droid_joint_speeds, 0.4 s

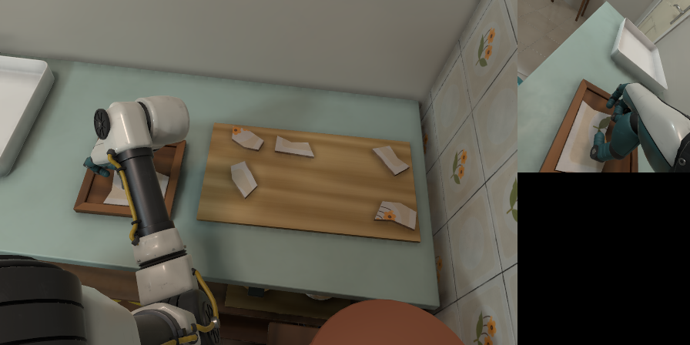R joints 6 14 106 45 -89 -52, 417 -203 49, -1 0 -100, 48 88 -1, 30, tips 16 16 107, 16 78 108, 6 44 74, -10 41 66, -21 40 59. Torso joints 389. Base. Camera -57 -307 779, 49 -18 -85, -28 -96 4

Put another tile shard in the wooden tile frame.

[-0.44, -0.03, 0.32, -0.94, 0.66, 1.57, 0.69, 0.000, 0.000, 0.000, 0.000, 0.000, 0.000, 0.000, 0.000, 0.000, 0.000, 0.000, 0.000, 0.000, 0.000, 0.000, 0.000, 0.000, 0.000, 0.000]
